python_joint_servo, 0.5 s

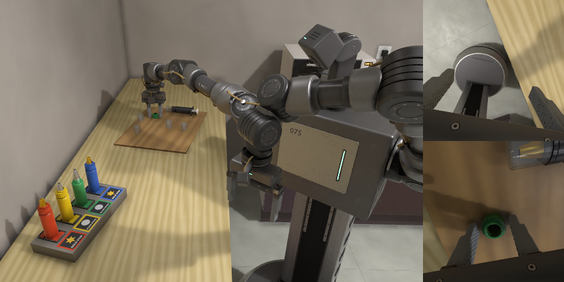R joints 53 108 -131 33 -32 65 19, -95 -904 26, 0 1 -100, -49 87 1, 45. L joints 138 -5 -105 105 -57 41 -154, 384 -45 213, 0 0 -100, 0 -100 0, 110. Torso joints 621. Base. Camera 938 256 742, -69 -53 -49, -62 79 1
right.servo_j([0.926, 1.876, -2.290, 0.571, -0.560, 1.132, 0.336])
right.gripper.move(0.045)
left.servo_j([2.404, -0.085, -1.832, 1.834, -0.986, 0.709, -2.688])
left.gripper.move(0.110)
torso.move(0.621)
base.move(0.000, 0.000, 0.000)

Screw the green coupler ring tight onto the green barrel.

right.servo_j([0.935, 1.877, -2.298, 0.569, -0.556, 1.133, 0.338])
right.gripper.move(0.022)
left.servo_j([2.404, -0.086, -1.833, 1.833, -0.987, 0.710, -2.688])
